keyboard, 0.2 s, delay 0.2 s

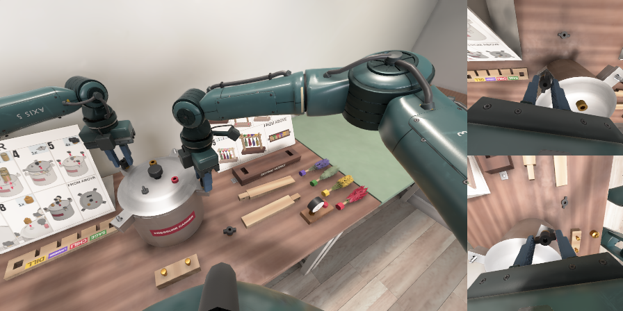R -79 379 337, 0 100 0, 52 0 -86, 42. L -325 377 409, 0 100 0, 97 0 25, 25. Base. Camera 570, 0 65 76, 100 0 0

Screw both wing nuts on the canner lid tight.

R> w1 q25 z6 L> r1 q25 j1 z24
